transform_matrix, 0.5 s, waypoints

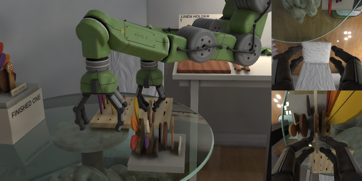R 411 158 177, 1 -12 -99, 100 1 0, 15, tips 18 -16 146, 18 15 146, -18 15 146, -18 -15 146. L 503 502 259, 0 0 -100, -100 0 0, 79, tips 18 48 147, 18 -47 147, -18 -47 147, -18 47 147. Base. Camera 267 1365 651, 15 -93 -32, -99 -15 -3
right matrix: -0.006 1.000 0.005 0.411 0.992 0.007 -0.124 0.158 -0.124 0.004 -0.992 0.177; gripper: 0.015; thumb: 0.018 -0.016 0.146; index: 0.018 0.015 0.146; middle: -0.018 0.015 0.146; ring: -0.018 -0.015 0.146
left matrix: -0.003 -1.000 0.005 0.503 -1.000 0.003 -0.004 0.502 0.004 -0.005 -1.000 0.259; gripper: 0.079; thumb: 0.018 0.048 0.147; index: 0.018 -0.047 0.147; middle: -0.018 -0.047 0.147; ring: -0.018 0.047 0.147
base: 0.000 0.000 0.000

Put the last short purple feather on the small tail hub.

right matrix: 0.001 1.000 -0.003 0.415 0.992 -0.001 -0.126 0.138 -0.126 -0.003 -0.992 0.222; gripper: 0.018; thumb: 0.018 -0.017 0.146; index: 0.018 0.017 0.146; middle: -0.018 0.017 0.147; ring: -0.018 -0.017 0.146
left matrix: -0.003 -1.000 0.004 0.503 -1.000 0.003 -0.010 0.502 0.010 -0.004 -1.000 0.259; gripper: 0.080; thumb: 0.018 0.047 0.147; index: 0.018 -0.048 0.146; middle: -0.018 -0.048 0.147
base: 0.000 -0.001 0.000
